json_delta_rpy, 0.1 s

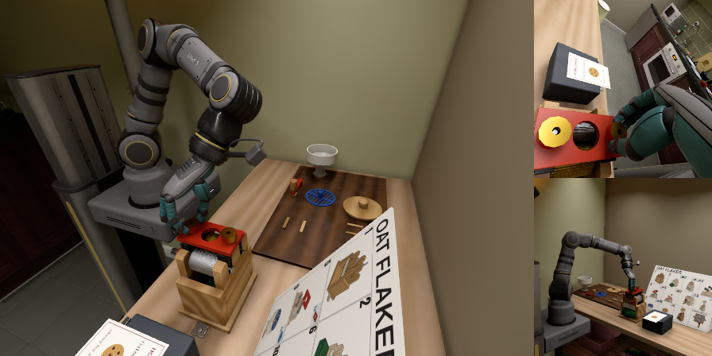R 370 -211 176, 2 -1 -100, -63 -78 0, 17, tips 6 23 104, 17 52 105, 4 54 106. Base. Camera 606 -464 453, -31 80 -51, 94 35 -2

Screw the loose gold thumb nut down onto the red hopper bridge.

{"arm": {"grip": 0.23, "thumb": {"thumb_x": 0.1, "thumb_y": -1.3, "thumb_z": 0.1}, "index": {"index_x": 1.0, "index_y": 1.2, "index_z": 0.1}}}
